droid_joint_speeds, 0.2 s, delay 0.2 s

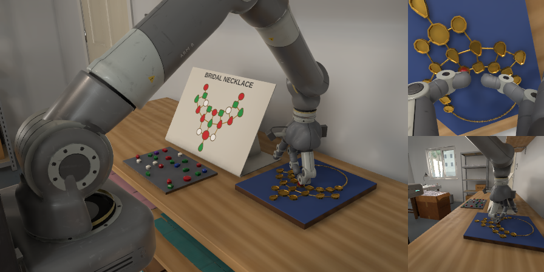R joints 8 47 12 86 -22 53 -64, 692 18 837, 4 5 -100, 56 82 6, 15, tips 0 -20 159, 30 118 163, 0 18 160, -30 122 159. Torso joints 725. Camera -102 -517 1324, 60 71 -36, 76 -65 -3

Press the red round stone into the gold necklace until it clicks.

[-0.25, -0.42, -0.22, 0.72, 0.32, -0.49, 1.12, 0.88, 0.000, 0.004, -0.012, 0.000, 0.000, 0.000, 0.000, 0.000, 0.000, 0.000, 0.002, -0.005, 0.001]
